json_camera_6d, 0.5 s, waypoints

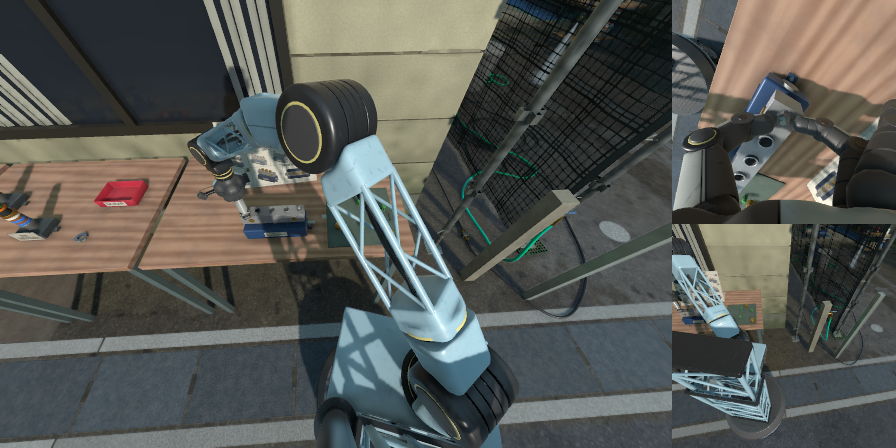R -355 -54 860, 1 58 81, -54 -68 49, 22, tips 0 -24 157, 30 125 157, 0 22 160, -30 125 157. Base. Camera 1627, 0 -57 -82
{"arm": {"position": [-0.355, -0.054, 0.860], "rotation": [-0.840, 0.445, -0.311, -0.543, -0.681, 0.491], "gripper": 0.022, "thumb": [0.000, -0.024, 0.157], "index": [0.030, 0.125, 0.157], "middle": [0.000, 0.022, 0.160], "ring": [-0.030, 0.125, 0.157]}, "base": [0.000, 0.000, 0.000]}

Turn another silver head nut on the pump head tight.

{"arm": {"position": [-0.357, -0.052, 0.858], "rotation": [-0.028, 0.811, -0.584, -1.000, -0.021, 0.019], "gripper": 0.022, "thumb": [0.000, -0.024, 0.157], "index": [0.030, 0.124, 0.157], "middle": [0.000, 0.022, 0.161], "ring": [-0.030, 0.125, 0.157]}, "base": [0.000, 0.000, 0.000]}
